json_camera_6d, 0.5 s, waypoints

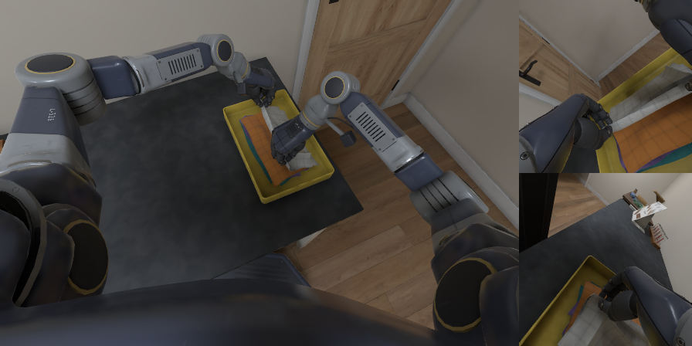R 77 -40 666, 1 43 90, -92 36 -16, 0, tips 16 42 123, 21 56 125, 4 51 126, -13 48 121, -27 51 109. L 8 -218 734, 0 44 90, -92 36 -17, 0, tips 16 -44 122, 22 -58 125, 4 -59 125, -12 -54 121, -28 -56 110. Base. Head 6 64. Camera 653, 0 -43 -90
{"right": {"position": [0.077, -0.040, 0.666], "rotation": [0.391, 0.830, -0.398, -0.920, 0.356, -0.163], "gripper": 0.000, "thumb": [0.016, 0.042, 0.123], "index": [0.021, 0.056, 0.125], "middle": [0.004, 0.051, 0.126], "ring": [-0.013, 0.048, 0.121], "little": [-0.027, 0.051, 0.109]}, "left": {"position": [0.008, -0.218, 0.734], "rotation": [0.395, 0.827, -0.399, -0.919, 0.356, -0.173], "gripper": 0.000, "thumb": [0.016, -0.044, 0.122], "index": [0.022, -0.058, 0.125], "middle": [0.004, -0.059, 0.125], "ring": [-0.012, -0.054, 0.121], "little": [-0.028, -0.056, 0.110]}, "base": [0.000, 0.000, 0.000], "head": [0.101, 1.120]}

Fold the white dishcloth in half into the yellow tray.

{"right": {"position": [0.072, -0.032, 0.675], "rotation": [0.395, 0.828, -0.399, -0.917, 0.380, -0.118], "gripper": 0.000, "thumb": [0.017, 0.059, 0.116], "index": [0.020, 0.048, 0.122], "middle": [0.004, 0.045, 0.123], "ring": [-0.013, 0.049, 0.121], "little": [-0.027, 0.051, 0.109]}, "left": {"position": [-0.007, -0.207, 0.743], "rotation": [0.395, 0.828, -0.398, -0.917, 0.381, -0.117], "gripper": 0.000, "thumb": [0.017, -0.055, 0.117], "index": [0.021, -0.047, 0.121], "middle": [0.004, -0.056, 0.123], "ring": [-0.012, -0.054, 0.121], "little": [-0.028, -0.056, 0.110]}, "base": [0.000, 0.000, 0.000], "head": [0.101, 1.119]}
